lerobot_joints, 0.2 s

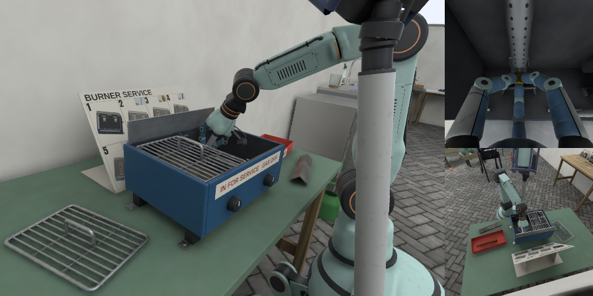R joints -21 -14 121 -27 35 -22, 444 102 874, 49 -1 -87, 44 87 24, 11, tips 0 -13 146, 11 7 146, -12 7 146. Torso joints 19. Base. Camera -52 696 1173, 55 -75 -36, -78 -62 10
{"j1.pos": -21.2, "j2.pos": -14.0, "j3.pos": 121.1, "j4.pos": -26.7, "j5.pos": 34.6, "j6.pos": -22.0, "grip.pos": 8, "thumb_x.pos": 0.0, "thumb_y.pos": -13.0, "thumb_z.pos": 145.7, "index_x.pos": 11.3, "index_y.pos": 6.7, "index_z.pos": 145.7, "middle_x.pos": -12.0, "middle_y.pos": 7.2, "middle_z.pos": 145.7, "t1.pos": 18.9, "forward.pos": 0.0, "left.pos": 0.0, "turn_left.pos": 0.0}

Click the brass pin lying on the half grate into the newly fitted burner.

{"j1.pos": -21.1, "j2.pos": -13.7, "j3.pos": 121.6, "j4.pos": -27.1, "j5.pos": 33.8, "j6.pos": -21.4, "grip.pos": 0, "thumb_x.pos": 0.0, "thumb_y.pos": 5.2, "thumb_z.pos": 135.6, "index_x.pos": -12.5, "index_y.pos": -6.5, "index_z.pos": 127.7, "middle_x.pos": 12.9, "middle_y.pos": -7.2, "middle_z.pos": 128.5, "t1.pos": 18.9, "forward.pos": 0.0, "left.pos": 0.0, "turn_left.pos": 0.0}
